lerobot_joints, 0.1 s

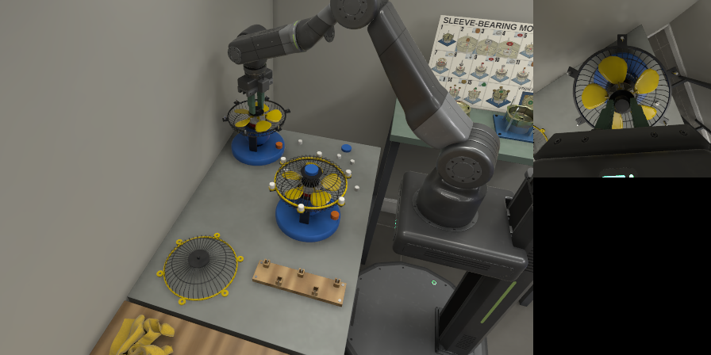R joints 13 53 60 0 67 -168, 659 -200 174, 0 0 -100, -42 -91 0, 28. Torso joints 482. Base. Camera 287 779 862, 24 -68 -69, -95 -31 -2
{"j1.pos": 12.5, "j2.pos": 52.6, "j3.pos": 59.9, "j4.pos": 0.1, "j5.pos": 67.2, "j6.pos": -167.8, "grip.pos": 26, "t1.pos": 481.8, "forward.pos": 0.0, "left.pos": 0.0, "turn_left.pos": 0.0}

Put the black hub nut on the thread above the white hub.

{"j1.pos": 12.5, "j2.pos": 52.9, "j3.pos": 60.0, "j4.pos": 0.1, "j5.pos": 66.7, "j6.pos": -167.8, "grip.pos": 0, "t1.pos": 481.8, "forward.pos": -0.1, "left.pos": 0.0, "turn_left.pos": 0.0}
